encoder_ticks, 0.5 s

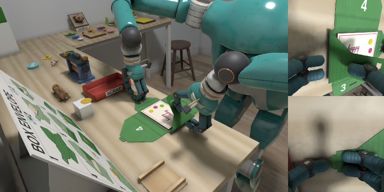R joints 124 84 -101 123 94 -73 -26, 445 -254 1, 1 -5 -100, 0 100 -5, 18, tips 0 -18 130, 12 17 130, -12 17 130. L joints 113 64 -80 118 -81 51 -13, 450 3 39, 1 -52 -85, -1 -85 52, 33, tips 0 26 130, 12 -24 131, -12 -25 131. Torso joints 351. Base. Camera 844 329 436, -52 -68 -53, -77 64 -7
3460,3002,903,3448,3117,1218,1750,18,0,-18,130,12,17,130,-12,17,130,3335,2776,1133,3394,1122,2627,1897,33,0,26,130,12,-24,131,-12,-25,131,351,0,0,2048

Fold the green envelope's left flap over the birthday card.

3459,3002,901,3447,3116,1218,1750,19,0,-18,130,12,18,132,-12,18,131,3370,2692,1092,3355,1079,2649,1962,33,0,26,130,12,-25,130,-12,-24,131,350,0,0,2048
